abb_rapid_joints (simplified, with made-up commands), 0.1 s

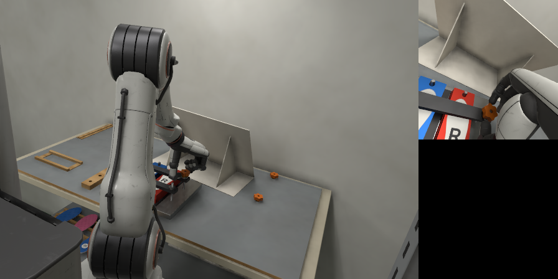R joints -25 9 123 -66 34 80, 588 166 87, 4 0 -100, 96 -27 4, 24, tips 23 35 154, 24 98 157, 9 62 104, -14 58 90, -31 57 80. Torso joints 501. Base. Camera -322 -315 683, 84 37 -39, 45 -89 11
MoveAbsJ [-25.5,8.5,122.9,-66.3,34.1,79.6], v10, fine, tool0;
g_MoveTo 23.9;
Set_thumb [22.7,34.8,154.1];
Set_index [23.7,98.3,156.6];
Set_middle [9.1,61.7,103.9];
Set_ring [-14.1,58.5,90.5];
Set_little [-31.2,56.7,80.0];
Set_torso [501.2];
Set_base [0.0,0.0,0.0];

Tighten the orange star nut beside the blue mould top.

MoveAbsJ [-25.5,7.5,122.5,-64.4,35.0,76.9], v80, fine, tool0;
g_MoveTo 24.2;
Set_thumb [23.3,34.9,154.6];
Set_index [23.8,98.5,156.7];
Set_middle [9.1,62.0,105.2];
Set_ring [-14.1,57.9,92.5];
Set_little [-30.2,56.7,81.9];
Set_base [0.1,-0.1,0.0];
